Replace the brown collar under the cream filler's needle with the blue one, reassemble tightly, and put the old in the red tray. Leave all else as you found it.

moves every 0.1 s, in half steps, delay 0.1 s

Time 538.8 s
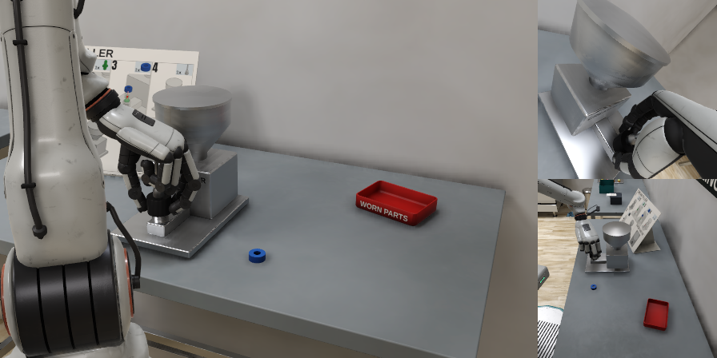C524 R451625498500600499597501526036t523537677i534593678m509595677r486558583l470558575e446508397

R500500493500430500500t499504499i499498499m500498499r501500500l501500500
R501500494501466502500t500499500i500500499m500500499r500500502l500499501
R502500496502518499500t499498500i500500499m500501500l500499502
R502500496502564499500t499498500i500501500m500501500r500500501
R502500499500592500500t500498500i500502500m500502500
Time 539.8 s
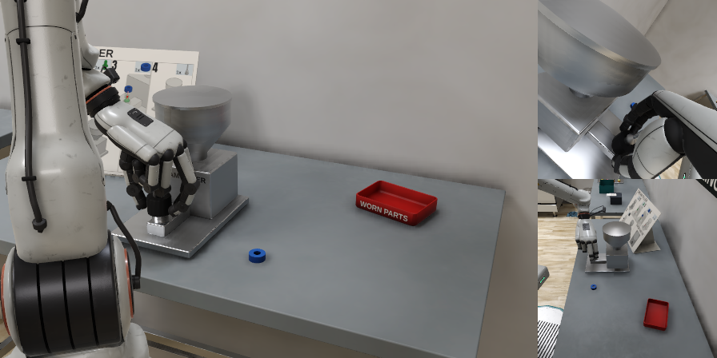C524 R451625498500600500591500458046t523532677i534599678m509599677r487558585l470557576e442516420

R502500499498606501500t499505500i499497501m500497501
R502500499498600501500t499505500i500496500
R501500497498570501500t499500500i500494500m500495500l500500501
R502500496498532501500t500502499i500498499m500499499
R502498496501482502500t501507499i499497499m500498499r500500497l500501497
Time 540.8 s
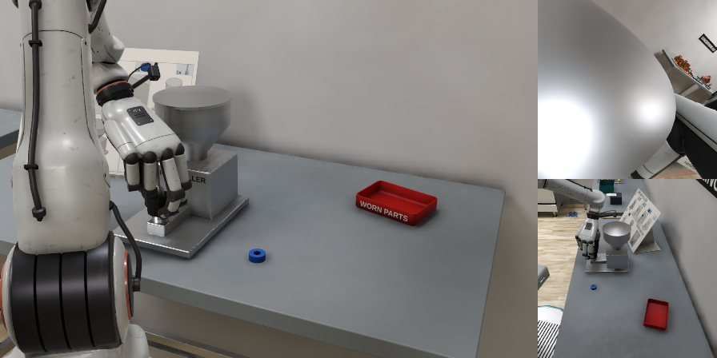C524 R451626498499600500585501447035t523537676i533593677m509594677r486557588l470557579e442515419

R500498496502392499500r500501496l500501497
R501498494502392499500r500501496l500501497
R501498494502394499500r500501496l500501497
R501498494500398500500
R501498494500434500500i499495499r499502498l500501498
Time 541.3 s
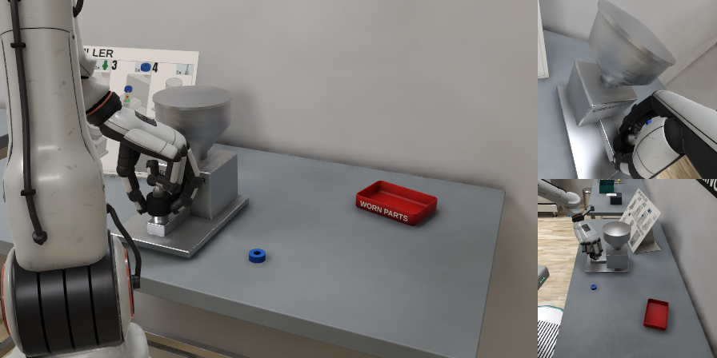C524 R451626498500600499590500544035t523537676i534593677m509594677r486558582l470558574e448507392

R501498494503474501500
Rt497511498r499502498l500501499
hold
R502500496t498509498m500496498
R502500496500496500500t500504499i500498499m500498499r500501500
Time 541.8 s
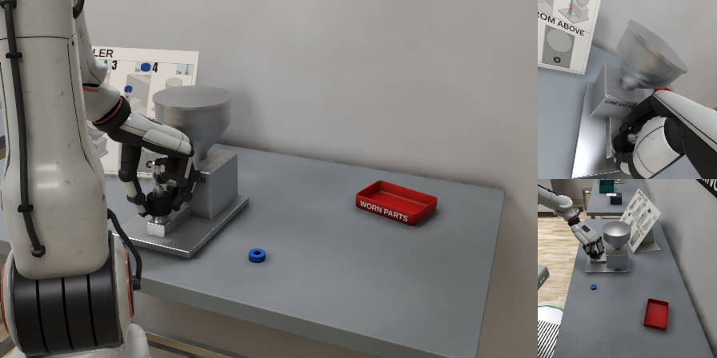C524 R451625498500600500579500561035t522538676i534594678m509595678r485560580l469559572e449507388

R502500496500494500500t501500500i500501500m500501500r500499501
R502500496500524500500t500499500i500501500
R503498498500564500500t500498500i500502500m500502500
R503498501500592500500t500498500i500502500m500502500
R500498500500604500500t500498500i500502500m500503500
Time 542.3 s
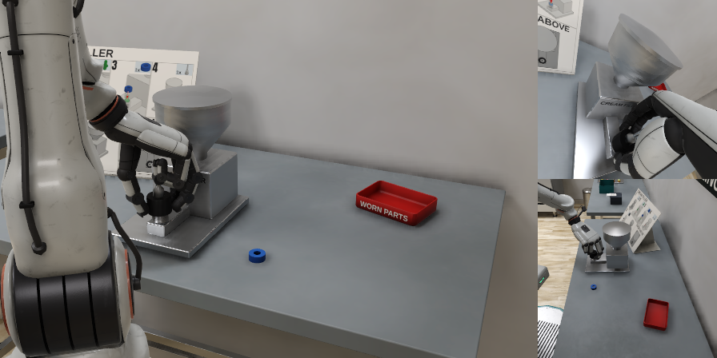C524 R452625498500600500593500536040t522535676i534596678m509597677r486559580l469559573e446508398

R500500500499608498500t500498499
R500500500497608499500
R502500499498606501500t501500500i500501500m500501500r500500502l500499502
R503500498498606501500t500500501i499499500m500499500r500498513l501496512
R502500499498606501500t499503501i499496500m500496500r501498513
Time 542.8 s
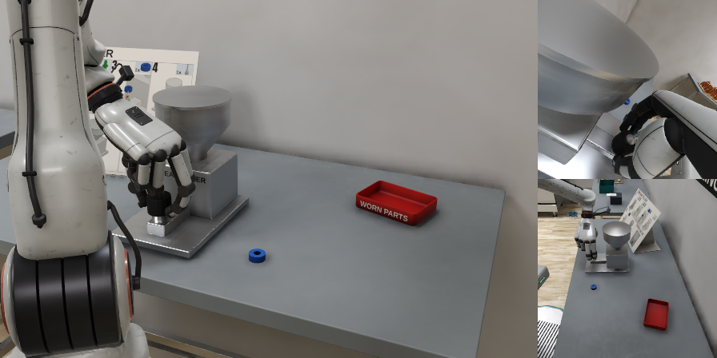C524 R451625498500600501580500440045t522533676i534599678m509599678r486559582l469558574e442518424

R502500499498600501500t499499500r500499509
R502498499498572501500i500496500m500496500
R502498499499534503500t500504499i500501500m500501500
R501498497501482502500t501510498i500499499m500499499r500501497l501501497
R501498497501434502500t501514498i499496499m500496499r500500496l501501496
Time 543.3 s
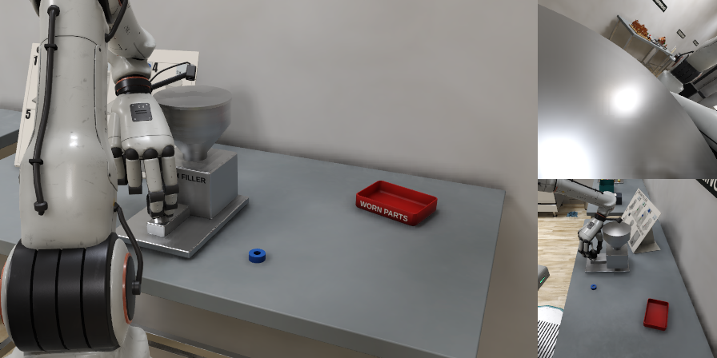C524 R452625498500600500531500405040t521534676i533595678m509596678r486557593l470555584e445522432

R500498496500408500500t501514498m500495499r500500496
R500498496500398500500r500500496l501501496
R500498496500392500500i500496499r500500496
R501498494500392500500i500495499r500501496l501501497
R501498494502392499500t499513497r500501496l500501497
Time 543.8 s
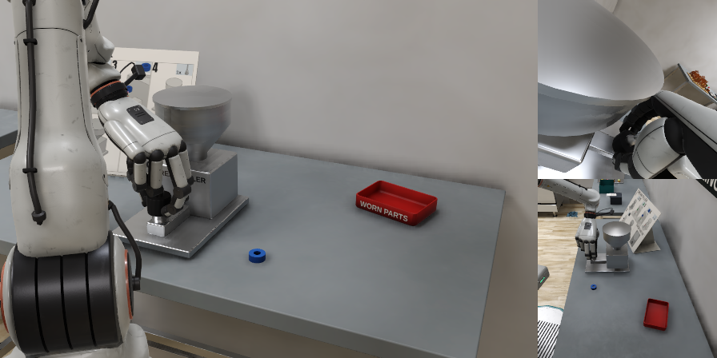C524 R451625498499600499594501466036t523536676i533594678m509594677r486557587l470557578e442513413

R500498496502392499500t498513497r500501496l500501497
R500498496502394499500
R501500494502398499500t498510498i499496499r499501497l500501498
R501500494502426499500t500504499i500498499m500498499r499500500l500500499
R501500494502468499500t501500500i500501500m500500499r500500502l500500501
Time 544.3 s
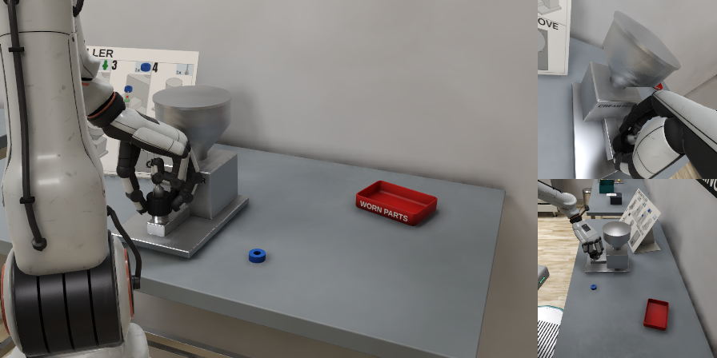C524 R451625498500600499582500557037t523537676i534595678m509595678r486559582l469559574e449507389

R502500496501518502500t500498500m500501500
R503498498501564502500t499498500i500501500m500502500
R502498499500594500500t500497500i500502500m500502500
R500500500499604498500m500503500
R500502500499606498500t500498500
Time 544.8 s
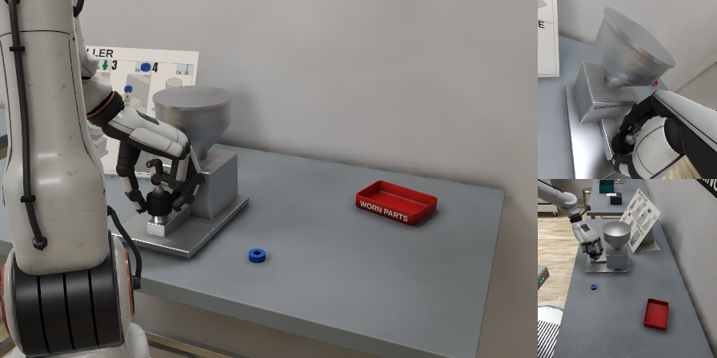C524 R452625498500600500598500517042t523534676i534597678m509597677r486558584l469559576e444510403

R500502500499608498500t499500500i500502500m500502500r500499502l500499502
R502500499498608501500r500499503l501498505
R502500499498608501500t498501500i500499500m500499500r500499509l501497509
R502500499498606501500t499505500i500496500m500496500
R502502499498600501500
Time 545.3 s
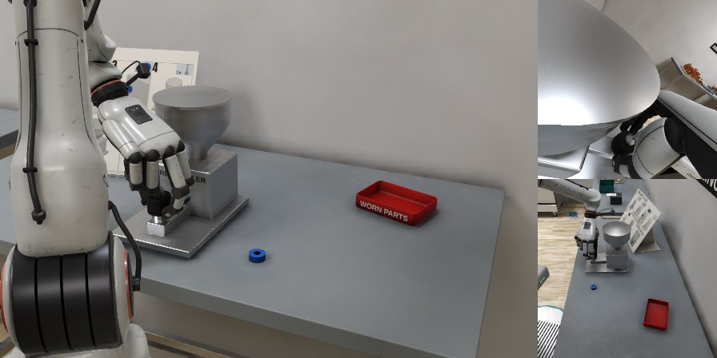C524 R451625498500600500566500425044t522533676i534598678m509599677r486557591l470556583e443520428

R503500498498570501500t500499500i500496500m500496500
R503500498498534501500t500502500i499500500m500501500
R501498497501482502500t500506499i499499500m499500500r500500498l500501498
R501498497501434502500t501512498i499497499m499498499r500500496l501500496
R500498496500406500500t501514497i500495499m500495499r500500496l501501496
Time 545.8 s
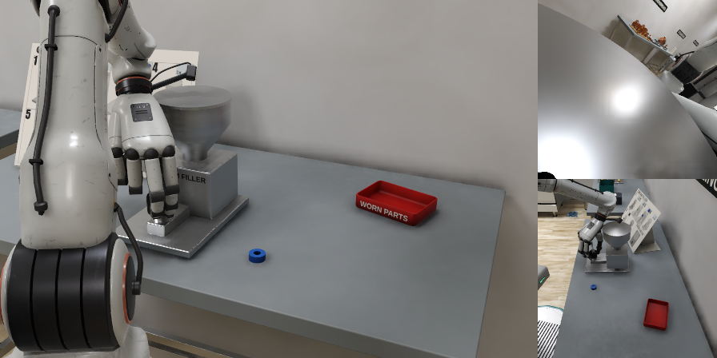C524 R452625498500600500543500410038t522536677i533595678m509596677r486557592l470556584e444521430

R500498496500396500500r500500496l501501496
R500496496500394500500t499514497i500495499m500495499r500500496l501501496
R500496496500394500500r499501496
R501498497502392499500r499501496l500501497
R501498494502392499500r500501496l500500497
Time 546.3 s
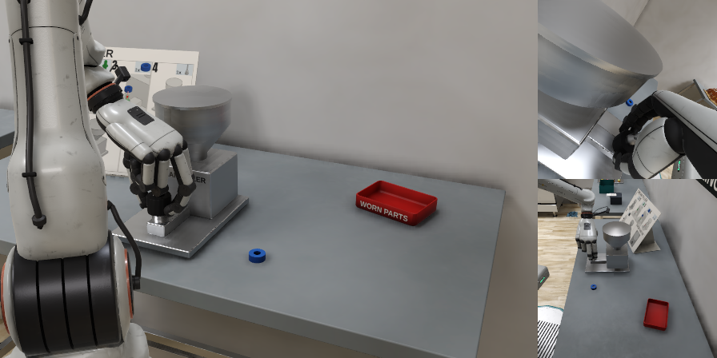C524 R451625498499600499599501485036t523537676i534593677m509594677r486557585l470557578e443511408

R501498494500394500500r500501496l500501497
R500498496500400500500t499511498i499496499m500496499
R501498494503428501500t500504499i499498499m500498499r499500500l500501500
R501498494503464501500t500499500i499500500m500501500r500499502l500499502
R502500496503518501500t499498500i500501500
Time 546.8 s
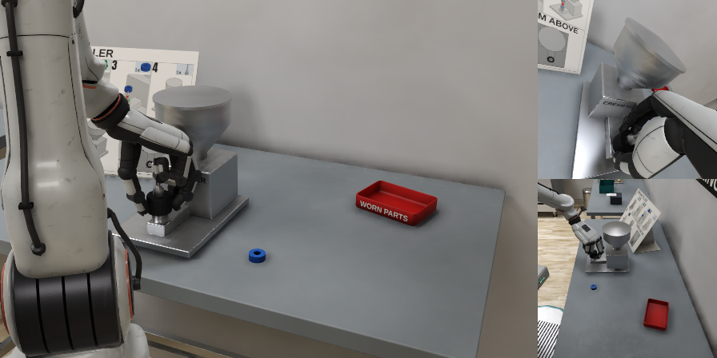C524 R451625498500600499578500563036t524537676i534595678m509595677r486558582l469558575e449507388

R501498497502566499500t499498500i500501500m500502500
R502498499500594500500t499498500i500501500m500502500l501500500
R500500500500602500500t500497500i500502500m500503500
R502502499499606498500
R500500500497608499500t500499500i500502500m500502500r500500501l500500501
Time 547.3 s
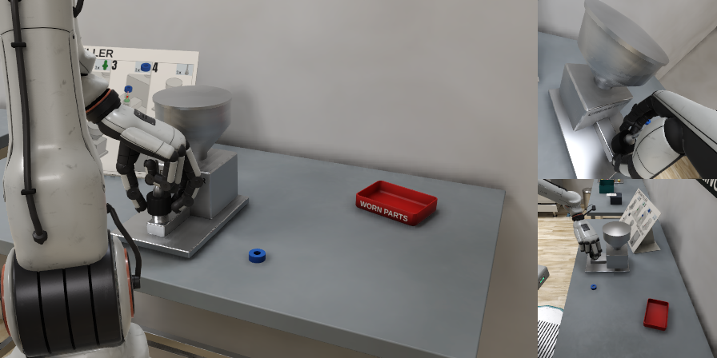C524 R451625498500600501600500497043t523533677i534597678m509598677r486557584l470557576e443511409

R502500499498608501500t499500500i500502500r499501505l500500502
R502502499498606501500t499502500i500499500m500499500r499500510l501498508
R502502499498604501500t499505500i500496500m500496500
R502500499498602501500t499505500r500500505
R502500499498572501500t499500500i500496500m500496500
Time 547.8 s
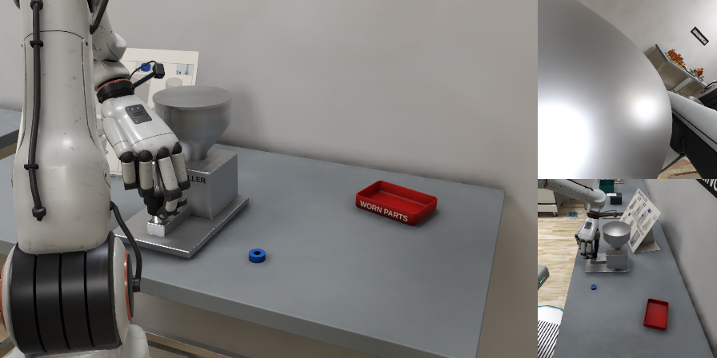C524 R451625498500600500551500414041t521534677i534596678m509597678r486557593l470555584e444522431

R503500498500534500500t501503499i499500500m500501500
R503498498501482502500t502508498i499498499m500499499r500500497l500501498
R501498497499434503500t502513498i499497499m500497499r500500496l501500496
R500496496500406500500t501513498i500496499m500496499r500500496l501501496
R500496496500398500500t499513497i500496499r500500496l501501496
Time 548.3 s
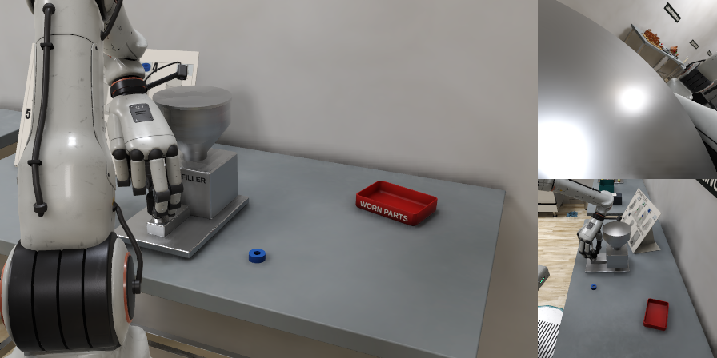C524 R451625498499600500558500419036t523537676i533594677m509594677r486557590l470555581e443519427

R500498496500394500500r500500496l501501496
R501498494500392500500t498512497m500497499r500501496
R501496494502392499500r500501496l500501497
R501498494502392499500r500501496l500501497
R501498494500394500500r500501496l500501497
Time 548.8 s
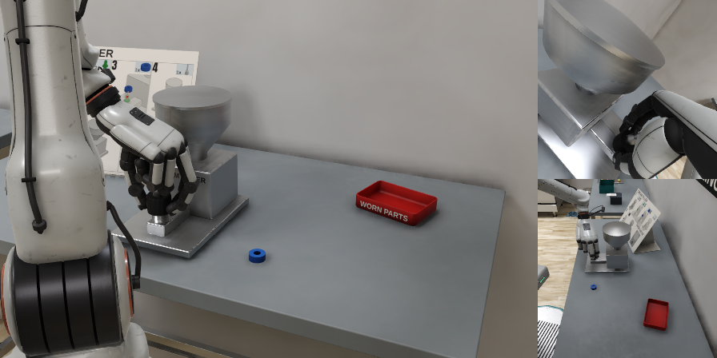C524 R451625498500600499600500505036t523537676i534594677m509594677r486558584l470557576e444509402

R501498494500398500500t497511497r499501497l500501497
R501498494503434501500r499501497
R501498494503474501500t497512497i499494499m500495498r499502498l500501499
hold
hold
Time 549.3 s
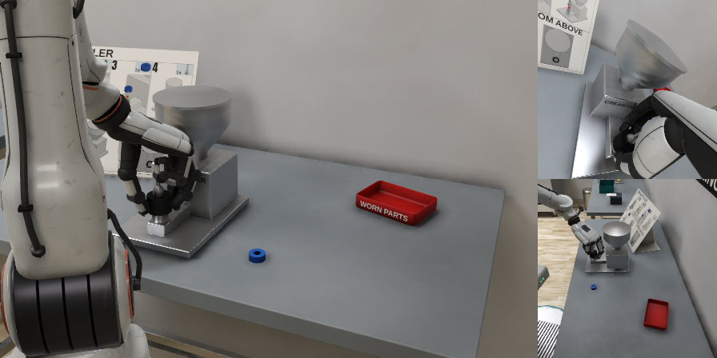C524 R451625498500600499579500561035t522538676i534595678m509595677r485560580l469559572e449507388

R502498496500496500500t498509498i499494499m500495499r500501499
Rt499504499i500498499m500498499
R503498498500530500500t500499500i500501500m500501500r500499500
R503498498500572500500t500499500i500501500r500499500
R502500499500594500500t500499500i500501500m500502500
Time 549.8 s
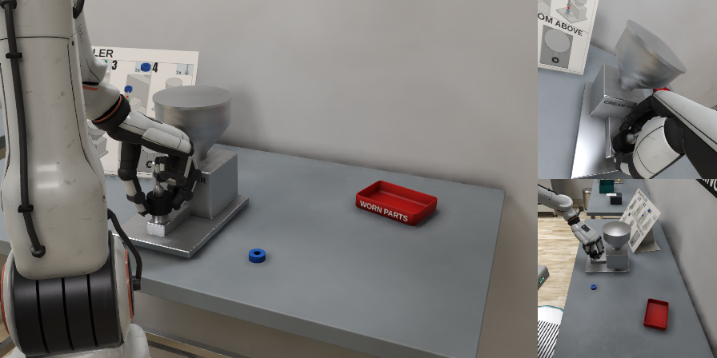C524 R451625498500600500588500548038t521536676i534596678m509595677r486560580l469559572e447508394

R500500500500604500500t501499500i500502500m500503500
R501500502499608498500t501499500
R503500501497606499500
R502500499498606501500
R502500499498604501500t500502500i500498500m500499501r500498514l501496512
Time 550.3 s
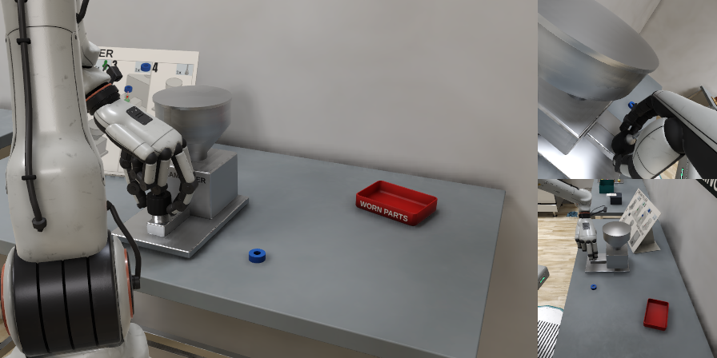C524 R451625498500600500589500454043t522534676i534598678m509598677r486560580l469559572e442516420

R502500499498604501500t500500501i500496500m500497501
R502502499498596501500m500496500r500499511
R503500498500566500500t500501500i500501500m500500499
Rt500507498i499499499m500499499r500500499l501501499
R502498499499470503500t501512497i499497499m500497499r500500496l501501496
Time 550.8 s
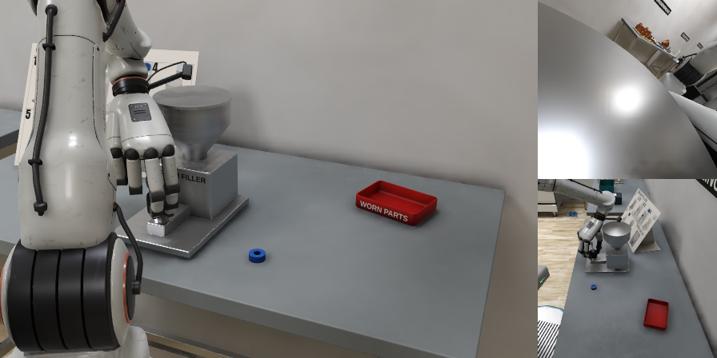C524 R451625498501600500530500405041t521534677i534596678m509596677r486557594l469555584e446523433

R501498497499428503500t501514497i499495499m500495499r500500496
R500496496500404500500r500500496l501501496
R500496496500394500500i500495499m500496499r500500496l501501497
R500498496500394500500t499513497r500501496l501501497
R500498496502394499500r500501496l500501497
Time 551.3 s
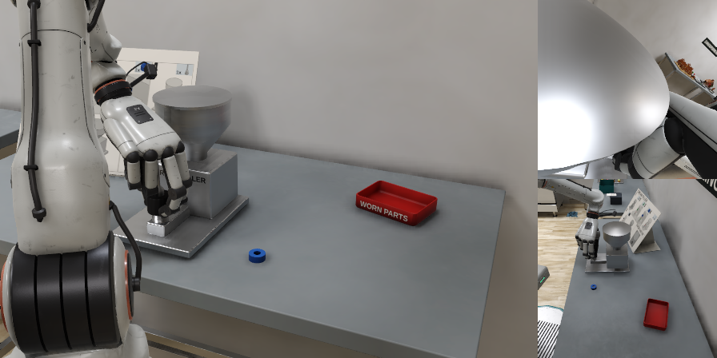C524 R451625498499600499587500451036t523536676i534594677m509594677r486557587l470557578e442515418

R500496496502392499500i499496499r500501496l500501497
R500498496500392500500r500501496l500501497
R502498496500392500500
R501498494501402502500t499509498i500497499m500497499l500501498
R501498494503434501500t499503500i500499500m500499500r500500501l500500501
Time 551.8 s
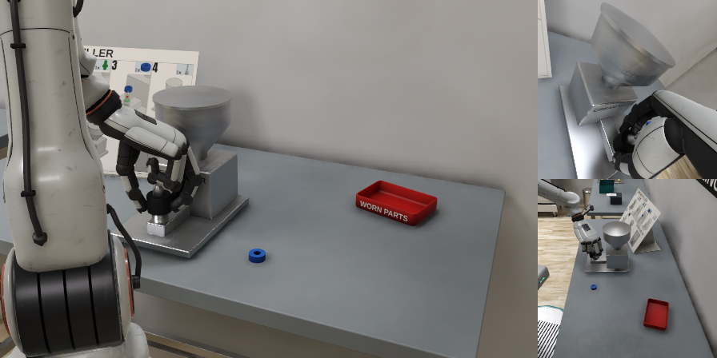C524 R451625498500600499589500547036t523537676i533594677m509594677r486559582l470558574e448507391

Rt500499500i500501500m500501500
R501498497502528499500t500498500m500501500
R501500497500572500500t500498500i500501500m500502500
R500500500500596500500t500498500i500501500m500502500
R502500499500602500500t500499500i500501500
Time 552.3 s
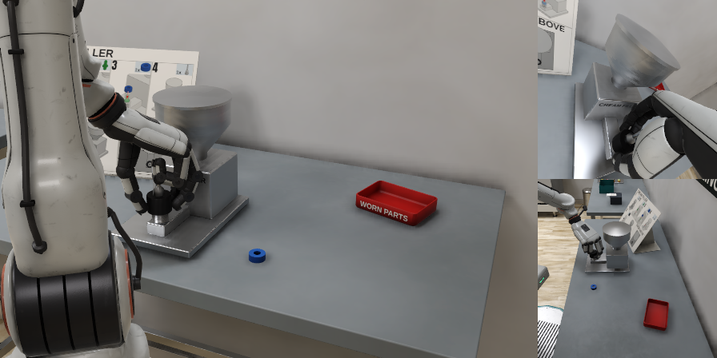C524 R451625498500600500595500532041t523535676i534597677m509597677r486559583l469558575e445509399

R502500499500606500500i500501500
R502500499497608499500t499499500i500502500m500502500r500499503l500499502
R502502499497606499500r500499506
R502502499498606501500t498502500i500499500m500498500r499499510l501497509
R502500499498606501500t498505500i500497500m500496500
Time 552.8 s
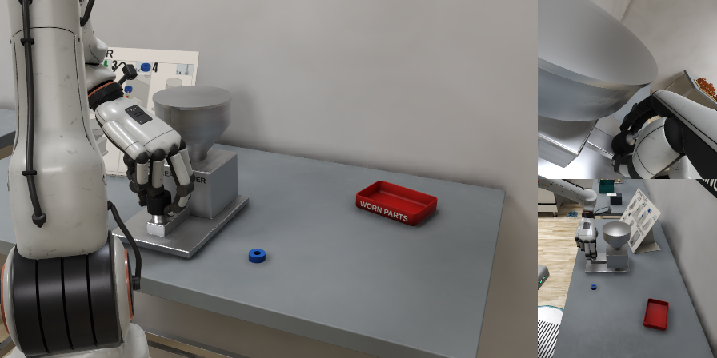C524 R451625498500600500577500437045t523533676i534599677m509599677r486557588l469557577e442518425

R502500499498594501500
R502500499500562500500t500499500i500497500m500496500r500500501
Rt501501500i500502501m500501501
R503498498499472503500t501505499i499500500m500499500r500500499l500500499
R502498499499428503500t501511498i499498499m500498499r500500496l501501497
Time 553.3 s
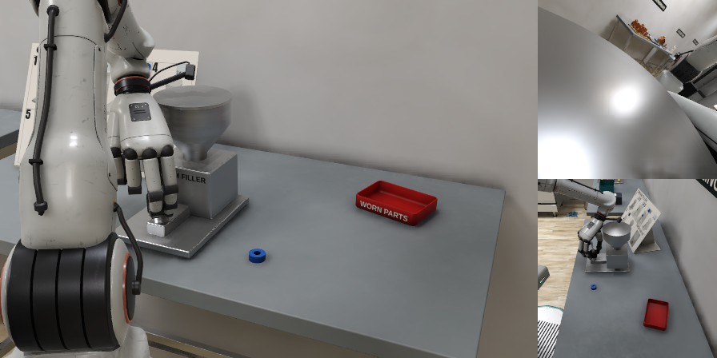C524 R451625498500600500533500406040t521534677i534596678m509595678r486557594l470555584e445522432

R499498498501404502500t501515497i499494499m500495498l501501496
R500498496500394500500i500496499r500500496l501501496
R500496496500394500500i500496499m500494498r500500496l501501496
R501496497502394499500r500500496
R502498496502394499500t499513497r500501496l500501497
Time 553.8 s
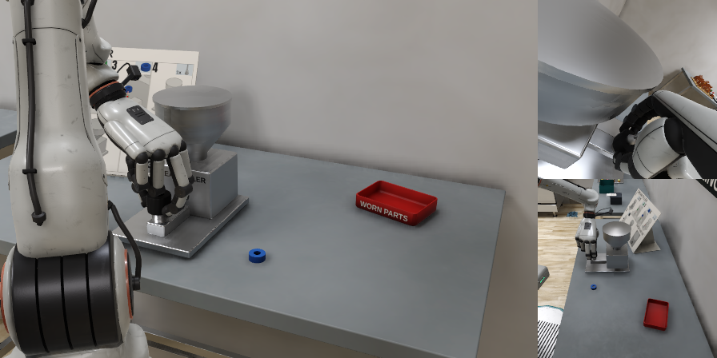C524 R451625498499600499595501469036t523537676i533594677m509595677r486557588l470557578e442512412

R500498496502392499500r500501496l500501497
R501498497500396500500
R500498496500402500500t499510498m500496499r500500498l500500498
R501498494503434501500t500503500i500499500m500498500r500500501l500500501
Rt500499500i500501500m500501500r500500502
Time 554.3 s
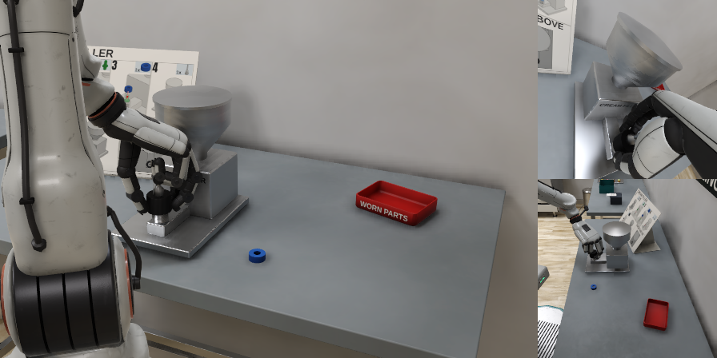C524 R451625498500600498581500559036t523538676i534595677m509595678r486558583l469558575e449507389

R501498497503528501500t499498500
R502498499502572499500t499498500i500501500m500501500
R501500502500596500500t500497500i500502500m500502500
R502500499500604500500
R502500499499606498500i500501500
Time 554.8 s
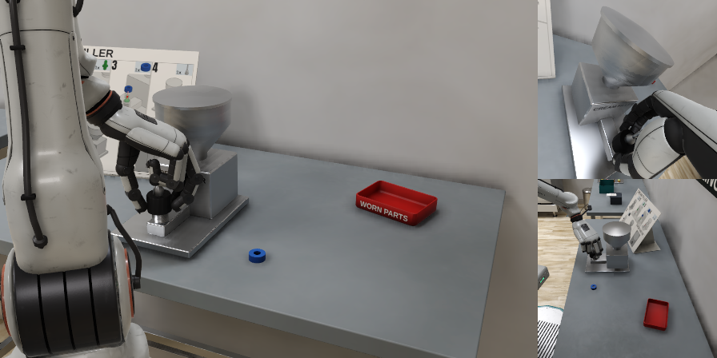C524 R451625498500600501599500513042t523534677i534597677m509597678r486558585l469558576e444510405

R502500499497608499500t499499500i500501500m500502500r500500503l500500502
R502502499498606501500i500501500r500499505l500499502
R502502499498604501500t499503500i500499501m500497500r500499508l501498508
R502502499498602501500t499505500i500497501m500495500l501498507
R502500499498596501500t499501500i500496500
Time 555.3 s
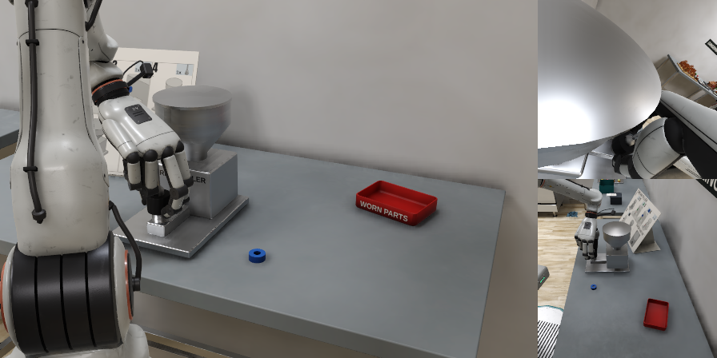C524 R451625498500600500564500423043t522534677i534598678m509597678r486557592l470556582e443520428

R502500499498566501500t500502500i500499500m499500500
Rt501506498i499499499m500500499r500501498l500500498
R501498497501472502500t501512498i499497499m500497499r500500496l501500496
R501498497501428502500t502514497i499495498m500495498r500500496l501501496
R501496497501404502500i500495499r500500496l501501496
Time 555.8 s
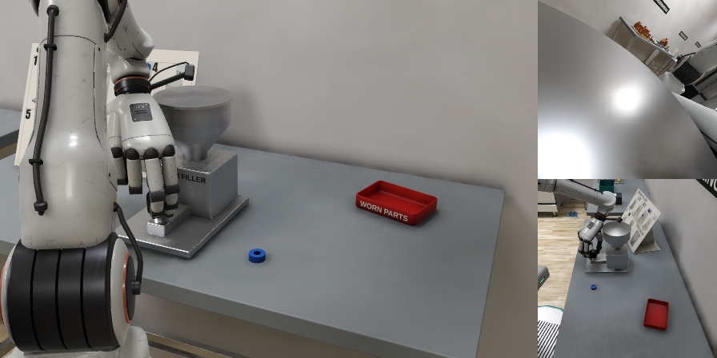C524 R451625498500600500546500411037t522537676i533595678m509594677r486557591l470556582e444521429

R502496496500394500500t500513497i500494499m500495499r500500496l501501496
R502496496500392500500t499513497r500500496
R501496497502392499500m500496499r500501496l500501497
R501498497502392499500r499501496l500501497
R501498497502392499500
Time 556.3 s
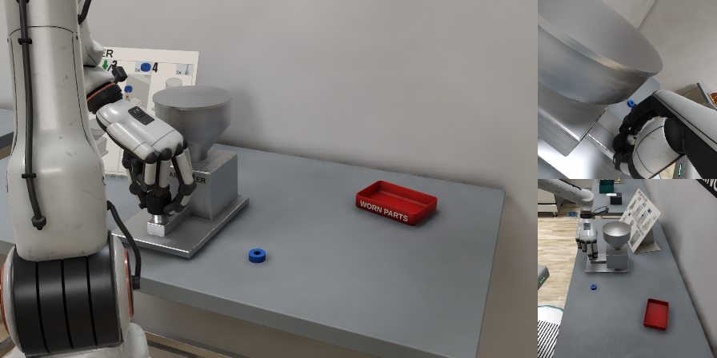C524 R451625498499600499599501489035t522537676i534594677m509593677r486557585l470557576e443510407

R501498497500396500500r499501496l500501497
R500498496502406499500
R500498496503440501500
Rt498513497r500502499l500501499
hold
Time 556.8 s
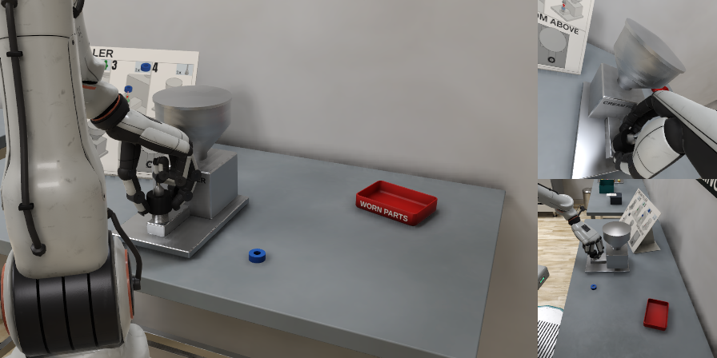C524 R451625498500600499580500561035t522538676i534595678m509594677r486558581l469559573e449507388

hold
R501498497500494500500t500506499i499497499m500497499
R502498496500496500500t501500500i500499500m500499500r500499500
R503498498500530500500t501499500i500501500m500501500
R502498499500570500500t500498500i500502500m500502500
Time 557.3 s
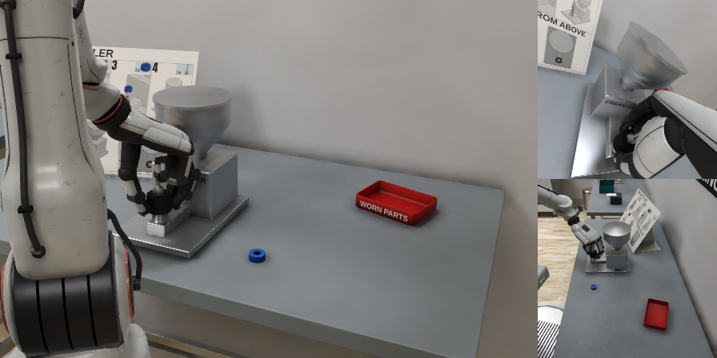C524 R451625498500600500580500560037t522537676i534596678m509595678r486559580l469560572e448507390

R500500500500594500500t500498500i500502500m500503500
R501500502500604500500t500498500i500503500m500503500
R500500500499608498500
R502500499497610499500
R502502499498606501500m500501500r500499502l500499502
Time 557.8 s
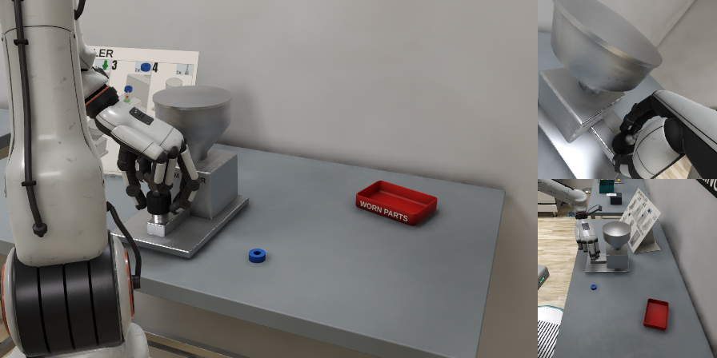C524 R451624498500600501596500473044t522534676i534599678m509599678r486559580l469560572e442514416

R502502499498606501500t500503500i499497500m500498500r500498514l501496512
R502500499498602501500t500505500i499495500m500496500
R502500499498596501500
R502500499498564501500t500501500i500501500m500501500
Rt501505499i500500499m500500499r500501499
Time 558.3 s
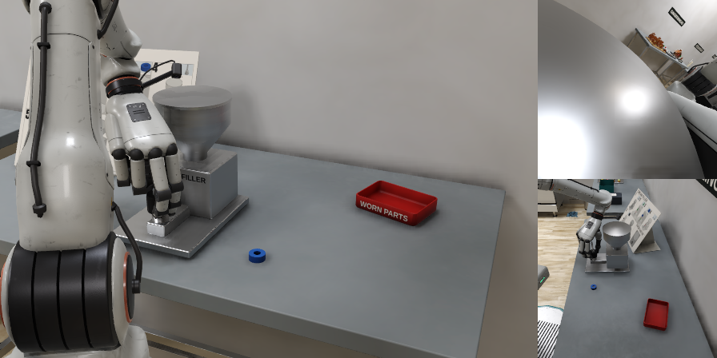C524 R451625498500600500535500406039t521535677i533595678m509596678r486557594l470555584e445523433

R501498497501470502500t501510498i500497499m500497499r500500496l501501497
R501498497501428502500t502514497i499494499m500495499r500500496l501501496
R500496496500406500500t500513497r500500496
R501494497500396500500t500513497i500495499m500495499r500500496l501501496
R501494497500392500500t499513497i500495499r500500496
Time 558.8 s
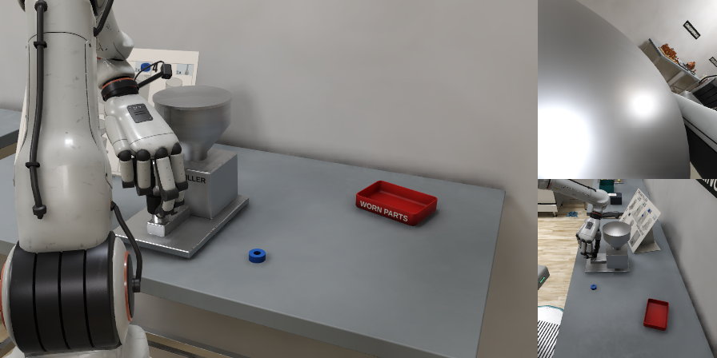C524 R451625498499600499581500442036t522537676i533594677m509595677r486557588l470557580e442517422

R501492497502392499500r500501496l500501497
R501492497502392499500r500501496l500501497
R501492497502394499500r500501496l500501497
R501490497503394501500
R500492496501404502500r499501497l500501497
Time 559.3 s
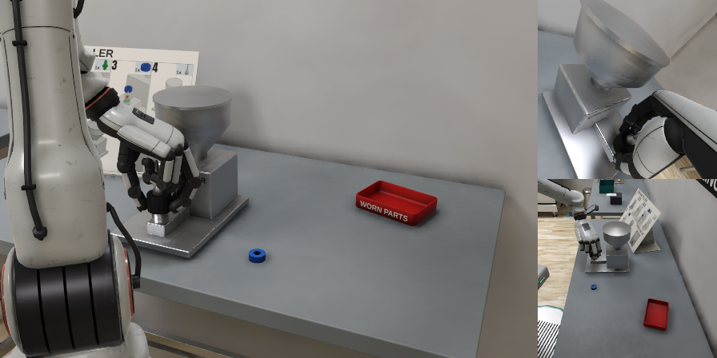C524 R451624498500600499593500538036t521538676i534594678m509595678r486558582l470558575e447508395

R500494496503440501500
hold
Rm500494498r500502499l500500499
Rt501510498i499496499m500495498
R502498499500500500500t501508498i499497499m500496498r500502499
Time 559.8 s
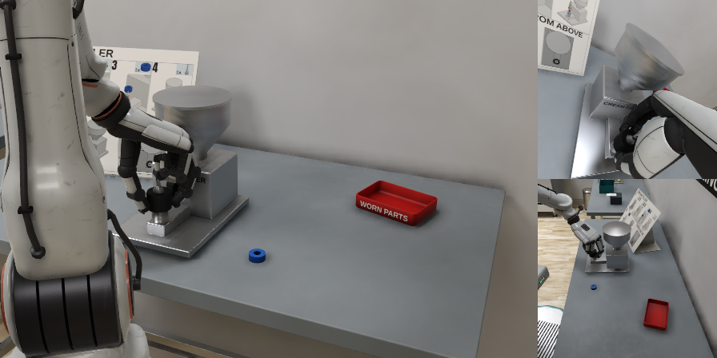C524 R451624498500600500579500561036t521538676i534594678m509596678r486559580l469559572e449507387

hold
R502498499500512500500
R502496499500534500500t501508499
R502496499500554500500
R500496500500568500500t501510498i500496499m500495498
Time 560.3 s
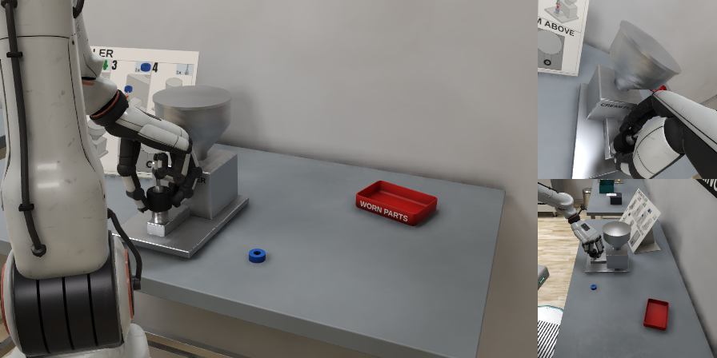C524 R451623498500600500591500540037t521537676i533594677m509596677r486561580l469559572e447507393

R500492500499560498500t501512497i500495499m500494498
R502484499499538498500
R502472499500528500500i499495499
R502458499498530501500
R502442499498532501500
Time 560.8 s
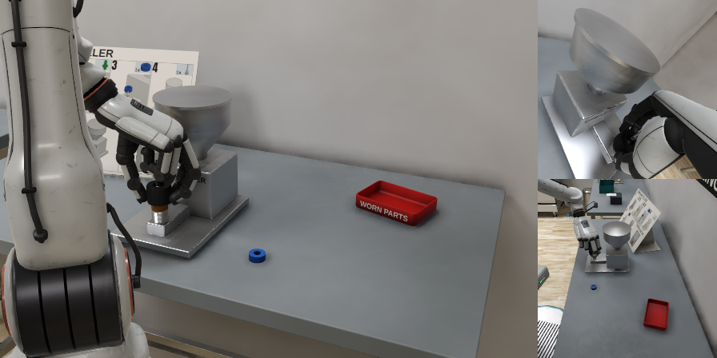C524 R451618498500600500600500504036t521538676i534594677m509596677r486561580l469559572e444509403

R500428500498532501500
R500420500500526500500
R500420500499516498500
R488438507497510499500
R463462523498506501500
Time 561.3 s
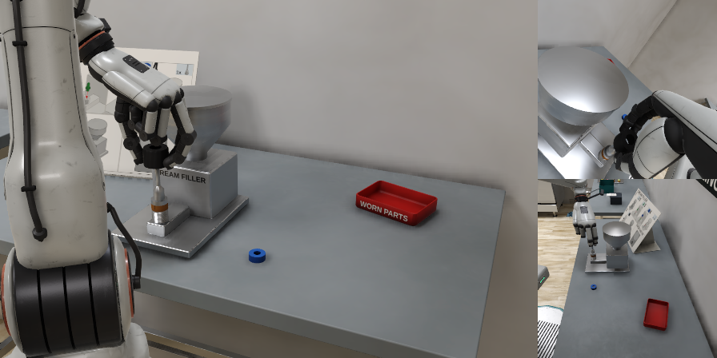C524 R451599498500600500598500480036t521538676i534594677m509596677r486561580l469559572e444510404

R437492539500504500500
R420512550
R412524555
R409530555
R414536552
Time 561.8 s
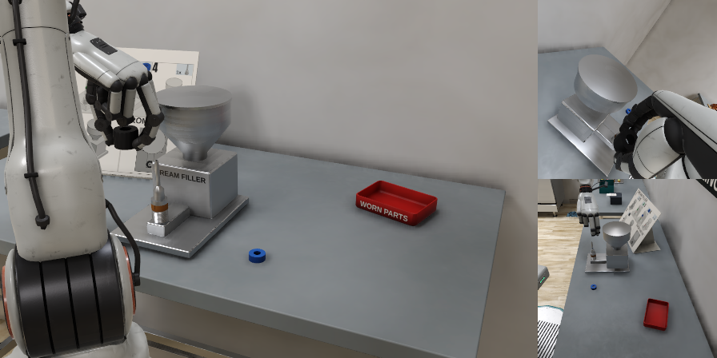C524 R431599511501600499597499477036t521538676i534594677m509596677r486561580l469559572e434518421

R417542552
R420552550
R428564543
R438578537
R453590530
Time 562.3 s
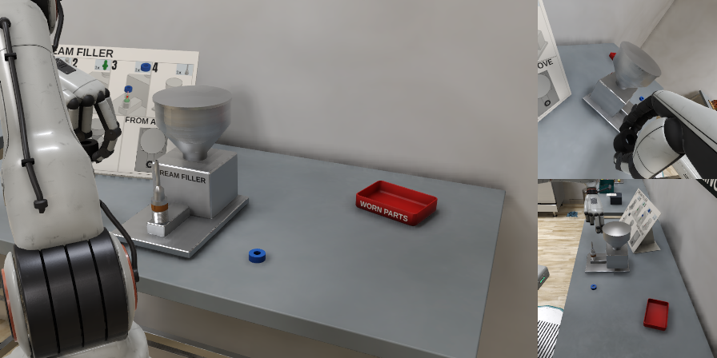C524 R410614524501600499597499477036t521538676i534594677m509596677r486561580l469559572e421533438

R470592519
R483588511
R495568503
R500546500
R502524499
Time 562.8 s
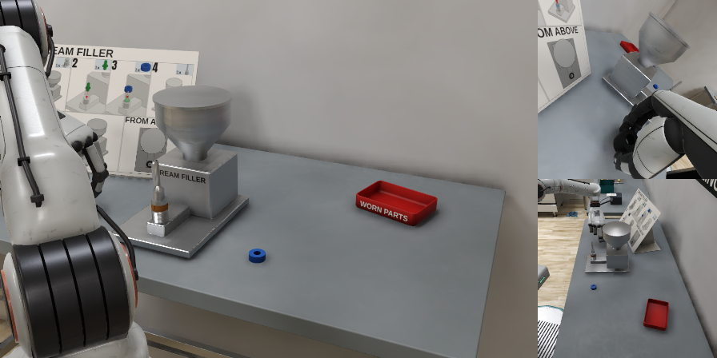C524 R403636528500600499597499477036t521538676i534594677m509596677r486561580l469559572e417542444

hold
R501500497
Rt501507499i499497499m499496499r499501499
R502498499
hold
